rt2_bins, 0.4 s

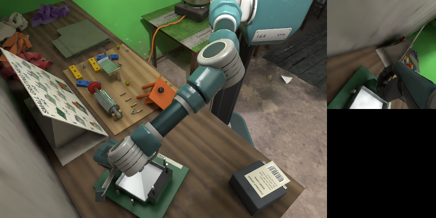R 503 -582 887, -14 11 -98, -56 -83 -1, 4, tips 15 35 123, 23 58 124, 5 51 123, -9 41 57, -21 41 53. Base. Camera 837 -439 1556, -64 4 -77, 8 100 -2

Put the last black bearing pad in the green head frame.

0 128 128 132 124 122 128 255 127 129 128 128 128 128 128 128 128 128 129 127 128 128 128 128 128 128
